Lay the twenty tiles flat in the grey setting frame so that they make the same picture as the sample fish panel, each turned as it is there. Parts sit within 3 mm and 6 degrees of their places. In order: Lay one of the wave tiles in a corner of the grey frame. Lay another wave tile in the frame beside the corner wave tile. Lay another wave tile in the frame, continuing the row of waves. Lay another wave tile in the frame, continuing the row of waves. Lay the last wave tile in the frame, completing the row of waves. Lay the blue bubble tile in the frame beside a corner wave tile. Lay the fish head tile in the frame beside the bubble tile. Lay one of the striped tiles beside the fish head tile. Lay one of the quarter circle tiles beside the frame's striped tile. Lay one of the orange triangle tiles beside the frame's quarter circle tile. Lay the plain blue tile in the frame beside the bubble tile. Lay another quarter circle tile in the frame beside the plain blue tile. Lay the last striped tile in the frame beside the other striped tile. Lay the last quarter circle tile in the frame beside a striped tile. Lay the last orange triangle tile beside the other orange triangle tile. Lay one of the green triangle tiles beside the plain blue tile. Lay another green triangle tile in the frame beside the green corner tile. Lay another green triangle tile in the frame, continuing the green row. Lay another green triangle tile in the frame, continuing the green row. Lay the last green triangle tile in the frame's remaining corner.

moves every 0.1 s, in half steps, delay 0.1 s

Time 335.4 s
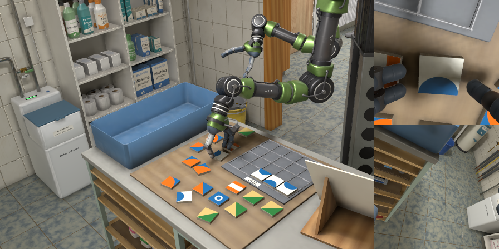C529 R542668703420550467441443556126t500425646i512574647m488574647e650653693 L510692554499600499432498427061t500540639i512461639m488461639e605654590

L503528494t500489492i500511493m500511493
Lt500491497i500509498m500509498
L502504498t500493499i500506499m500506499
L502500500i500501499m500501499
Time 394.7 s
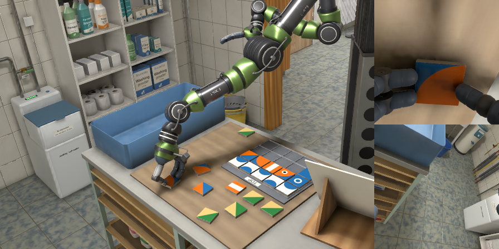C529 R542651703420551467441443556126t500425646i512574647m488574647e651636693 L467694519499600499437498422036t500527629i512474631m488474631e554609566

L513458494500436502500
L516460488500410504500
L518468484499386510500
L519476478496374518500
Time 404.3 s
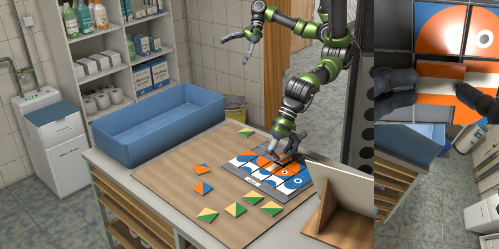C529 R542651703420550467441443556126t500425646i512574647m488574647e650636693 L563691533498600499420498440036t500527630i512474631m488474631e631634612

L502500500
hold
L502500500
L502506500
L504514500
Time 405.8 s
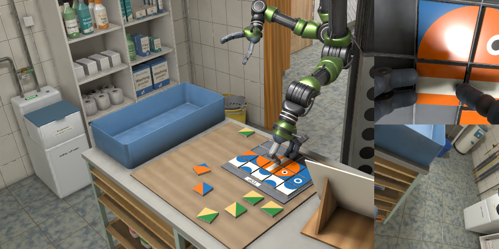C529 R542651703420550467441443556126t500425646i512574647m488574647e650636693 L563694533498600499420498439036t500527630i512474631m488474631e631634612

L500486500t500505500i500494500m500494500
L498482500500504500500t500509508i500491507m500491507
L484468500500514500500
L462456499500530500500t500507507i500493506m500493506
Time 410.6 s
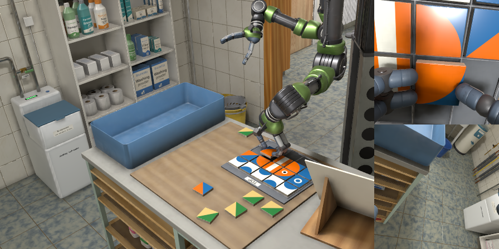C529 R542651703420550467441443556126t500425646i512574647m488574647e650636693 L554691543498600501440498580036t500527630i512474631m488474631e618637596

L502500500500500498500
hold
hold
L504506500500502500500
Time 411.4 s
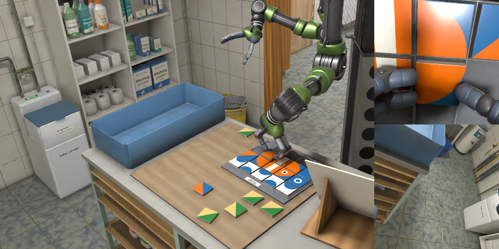C529 R542651703420550467441443556126t500425646i512574647m488574647e650636693 L555693543499600502440498580036t500527630i512474631m488474631e618637596

hold
hold
L502500500t500496498i500503499m500503499
L502498500t500499500i500501500m500501500
L502496500t500502500i500498500m500498500
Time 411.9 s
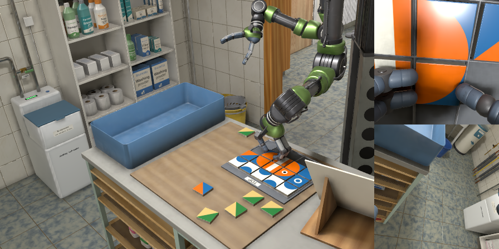C529 R542651703420550467441443556126t500425646i512574647m488574647e650636693 L555694543499600501440499580036t500527630i512474631m488474631e618637596

L502494500t500503500i500497500m500497500
L502488500t500505500i500495500m500495500
L500482500t500512509i500488509m500488509
L491474495
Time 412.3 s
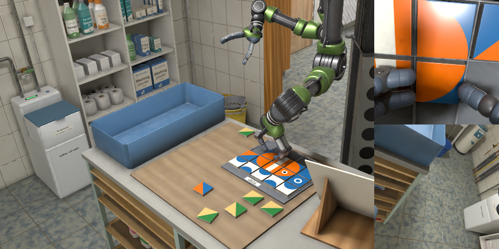C529 R542651703420550467441443556126t500425646i512574647m488574647e650636693 L555693543499600501440498580041t500530630i512472631m488472631e618637596

L478466485t500507507
L449462470500498500500
L425460455500496500500
L400466441500496500500
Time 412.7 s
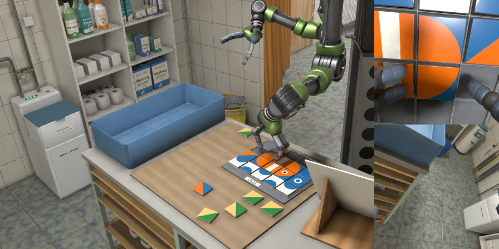C529 R542651703420550467441443556126t500425646i512574647m488574647e650636693 L551688541499600501440499580062t500540639i512461640m488461640e616637593

L385472432500494502500
L378482429500494502500
L376490426500494502500
L378496427500494502500
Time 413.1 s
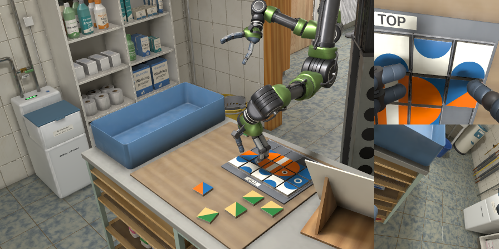C529 R542651703420550467441443556126t500425646i512574647m488574647e650636693 L532683529499600501437498578062t500540639i512461640m488461640e602635578

L378502427500494502500
L380512429500494502500
L383520431498494502500
L400530441498494502500
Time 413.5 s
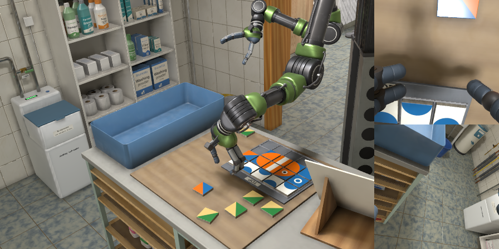C529 R542651703420550467441443556126t500425646i512574647m488574647e650636693 L510684517499600502435498576062t500540639i512461640m488461640e584627562

L423536454
L451534470
L474524485
L491512495
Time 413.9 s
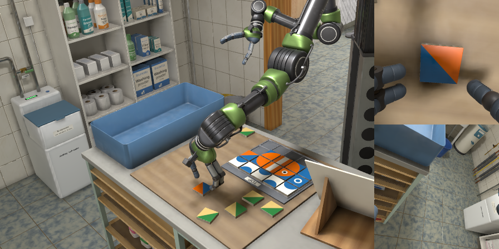C529 R542651703420550467441443556126t500425646i512574647m488574647e650636693 L495690507500600502433498574062t500540639i512461640m488461640e569613550

hold
hold
hold
hold
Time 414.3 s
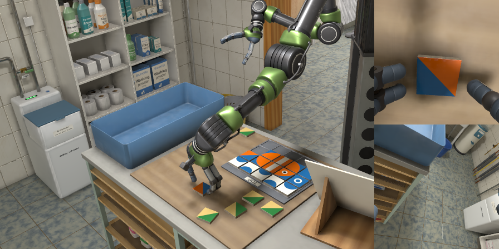C529 R542651703420550467441442556126t500425646i512574647m488574647e651636693 L493692507499600501433498574062t500540639i512461640m488461640e567611549

L504516500500498500500t500496494i500505494m500504494
L504528499t500488491i500512491m500512491
L504526499t500488492i500512492m500512492
L502512500t500489495i500510496m500511496
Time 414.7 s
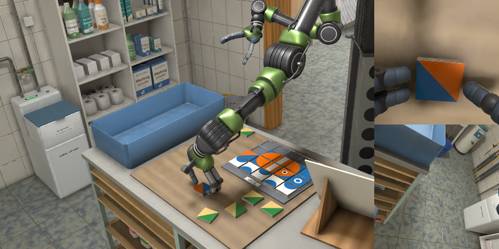C529 R542651703420550467441443556126t500425646i512574647m488574647e650636693 L494695506499600501432498574046t500533632i512469633m488469633e566610548

Lt500503500i500506499
L504498502t500497499i500502499m500501499
L504496502t500495498i500502499m500502499
L502490502m500501499
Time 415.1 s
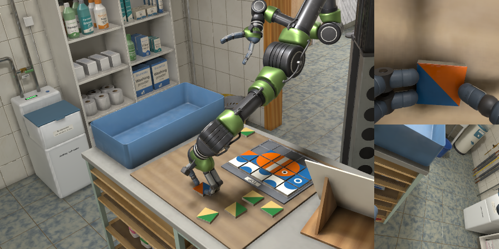C529 R542651703420550467441442556126t500425646i512574647m488574647e650636693 L494696506499600501432498573037t500529630i512475631m488475631e566608547

L502482502t500495498i500503499m500503499
L502474502t500495498
L509472509t500494498m500504499
L518470516500502500500i500505498
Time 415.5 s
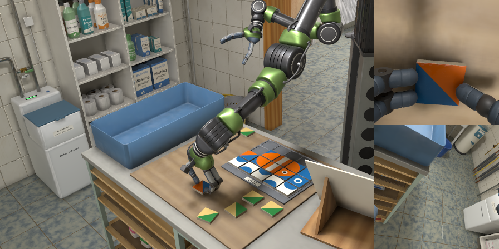C529 R542651703420550467441442556126t500425646i512574647m488574647e650636693 L493693506499600501432498573036t500527629i512474631m488474631e567610548

L538466535t500493497m500505498
L558460551500504500500
L584464573500504500500
L598470587500504500500
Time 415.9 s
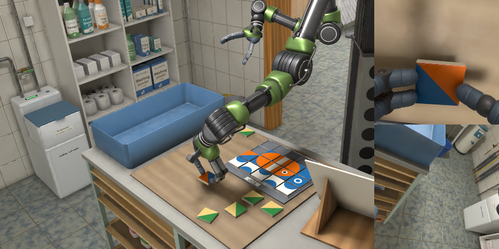C529 R542651703420551467441443556126t500425646i512574647m488574647e650636693 L500687512499600501433498575036t500527629i512474631m488474631e574619555

L609482596500504500500
L611488598500506500500
L611496598500506498500
L609500596502506498500
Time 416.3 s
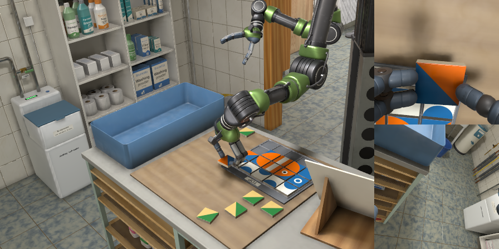C529 R542651703420550467441442556126t500425646i512574647m488574647e650636693 L518684528498600500436498576036t500527629i512474631m488474631e592632571

L609508596502506498500
L607514594
L596520586500504498500
L582526572500504498500
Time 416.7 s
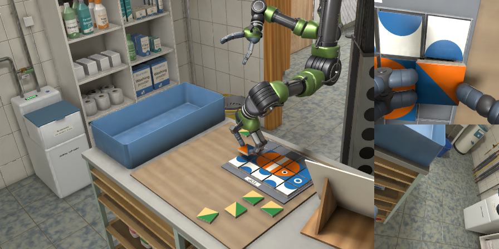C529 R542651703420550467441443556126t500425646i512574647m488574647e650636693 L537686545499600501438498578036t500527629i512474631m488474631e609637587

L558528551
L537526531502502500500
L518516514
L507508505
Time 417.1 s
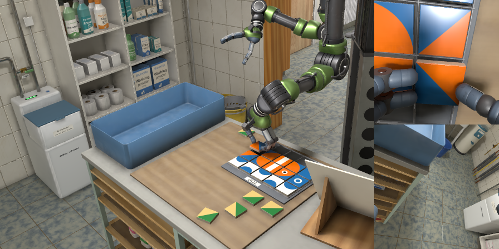C529 R542651703420550467441443556126t500425646i512574647m488574647e650636693 L546690553499600501439498579036t500527629i512474631m488474631e620637597

hold
hold
hold
L502506500
L502514500500502500500
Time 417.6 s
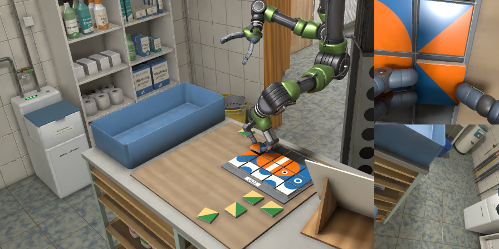C529 R542651703420550467441443556126t500425646i512574647m488574647e650636693 L547691554499600502439498579036t500527629i512474631m488474631e621637598

L502518500
L502516500
hold
hold
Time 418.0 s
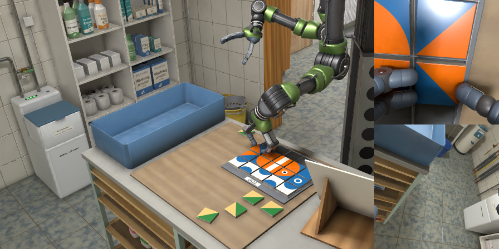C529 R542651703420550467441443556126t500425646i512574647m488574647e650636693 L547694554499600502440498580036t500527629i512474631m488474631e621637598

hold
L502500500t500496499i500503499m500503499
L502498500t500501500i500501500m500501500
L502496500t500502500i500498500m500498500
L502492500t500503500i500497500m500497500
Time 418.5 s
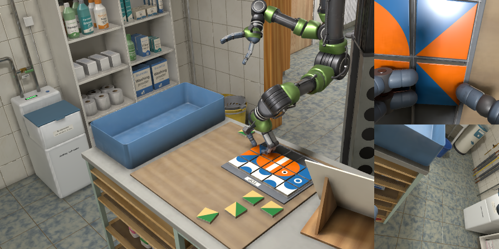C529 R542651703420550467441443556126t500425646i512574647m488574647e650636693 L547694554499600501440498580036t500527629i512474630m488474630e621637598

L502488500t500505500i500494500m500494500
L502480502t500510509i500489509m500489509
L500472516t500509509i500491509
L496464534500498500500t500507507i500493507m500493507
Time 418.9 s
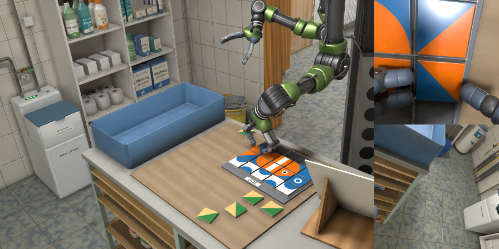C529 R542651703420550467441443556126t500425646i512574647m488574647e650636693 L547692554499600502440498580048t500533632i512468633m488468633e621637598

L490466565
L483470591500496500500i500499501m500499501
L478482614
L477494624
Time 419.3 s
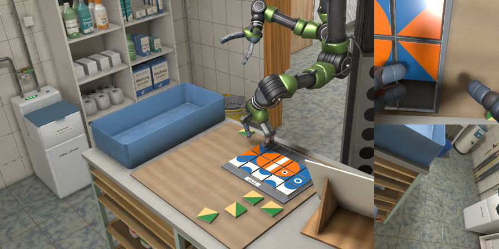C529 R542651703420550467441443556126t500425646i512574647m488574647e650636693 L545687563499600501439499579062t500540639i512461640m488461640e625636600

L479510618500498502500
L483522603502496502500
L489530575
L492532551
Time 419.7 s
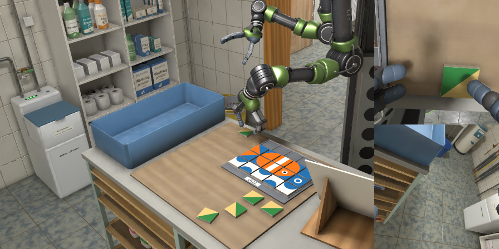C529 R542651703420550467441443556126t500425646i512574647m488574647e650636693 L541687583499600500438499578062t500540639i512461640m488461640e633635599

L495522526
L499512510
hold
L502500500
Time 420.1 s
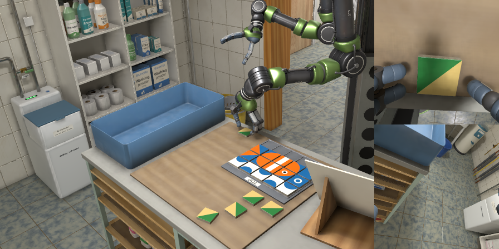C529 R542651703420550467441443556126t500425646i512574647m488574647e650636693 L540692590499600501437499578062t500540639i512461640m488461640e635635598

hold
L502502500t500495494i500504494m500504494
L502516500t500488491i500512491m500512491
L502528500t500488492i500512492m500512492
L504526500t500490496i500510496m500511496
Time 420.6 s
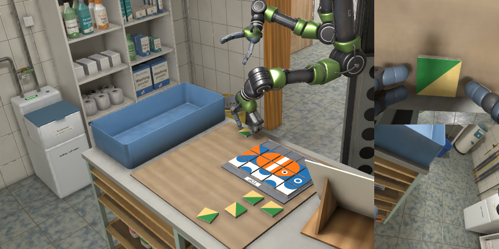C529 R542651703420550467441443556126t500425646i512574647m488574647e650636693 L540693590499600501437498578051t500535634i512466635m488466635e635635598

L502514500t500493499i500507499
Lt500494499i500506499m500506499
Lt500497499i500502499m500502499
L502498500t500494497i500504498m500504498
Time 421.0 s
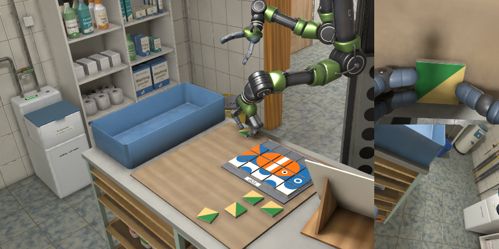C529 R542651703420550467441443556126t500425646i512574647m488574647e650636693 L540696590499600502437498578035t500527630i512474632m488474631e635635598

L502494500t500492496i500506497m500506497
L502484500
L502474498498502500500t500491496i500507497m500507497
L503464488500514502500
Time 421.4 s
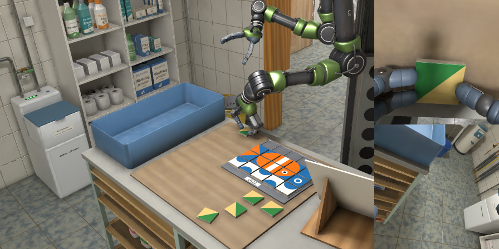C529 R542651703420550467441443556126t500425646i512574647m488574647e650636693 L540695590499600502437498578036t500527630i512474631m488474631e635635598

L505458476498530504500
L506458454494556515500
L504464434486578529500
L505472414475596539500
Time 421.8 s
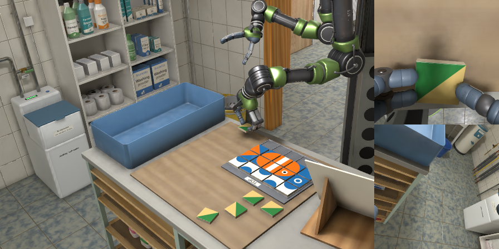C529 R542651703420550467441443556126t500425646i512574647m488574647e650636693 L540688586496600500450498587036t500527630i512474631m488474631e633635599

L504480402460602545500
L511488391447606540500
L523492382434604526500
L537494378424602509500
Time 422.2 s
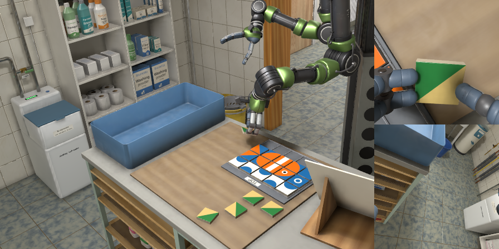C529 R542651703420550467441443556126t500425646i512574647m488574647e650636693 L540684570468594491506512599036t500527630i512474631m488474631e631636602

L552494375418598492500
L567496377419596472500
L583496381425594455500
L596498393437596438500
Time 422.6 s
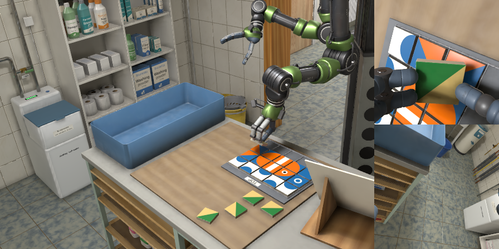C529 R542651703420550467441443556126t500425646i512574647m488574647e650636693 L547684548456586473558550564036t500527630i512474631m488474631e630635604

L602500404450596429500
L606502420467598423500
L608504437485602424500
L605506450507604426500
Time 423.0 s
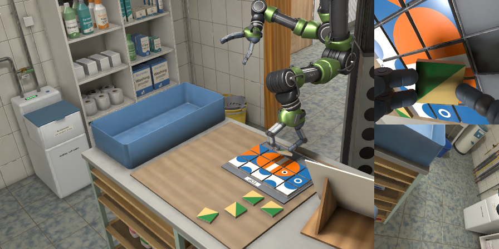C529 R542651703420550467441443556126t500425646i512574647m488574647e650636693 L564684531471590468595532503036t500527630i512474631m488474631e629635604

L599510462524604434500
L583516464530596449500
L569524466529586463500
L548528472519566480500
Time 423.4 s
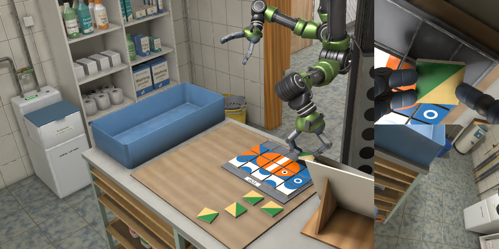C529 R542651703420550467441443556126t500425646i512574647m488574647e650636693 L582686524494599489584499446036t500527630i512474631m488474631e626636605

L533528480509548489500
L517520490500526496500
hold
hold
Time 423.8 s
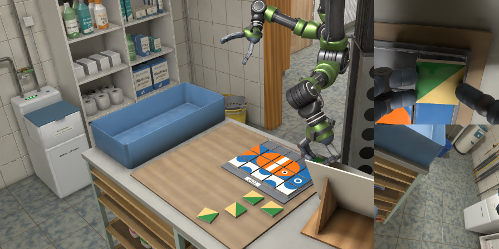C529 R542651703420550467441443556126t500425646i512574647m488574647e650636693 L589691520501600499561499421036t500527630i512474631m488474631e625636606

hold
hold
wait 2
L500500498
hold
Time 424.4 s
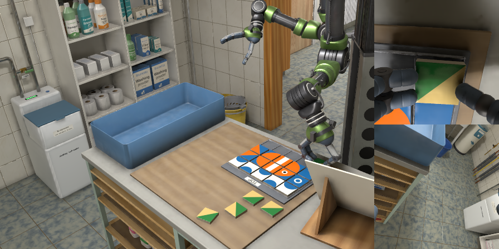C529 R542651703420550467441443556126t500425646i512574647m488574647e650636693 L589691520502600498561498421036t500527630i512474631m488474631e625636607

hold
L502500500
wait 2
L502506502
L502512502502502502500t500492496i500506498m500506498
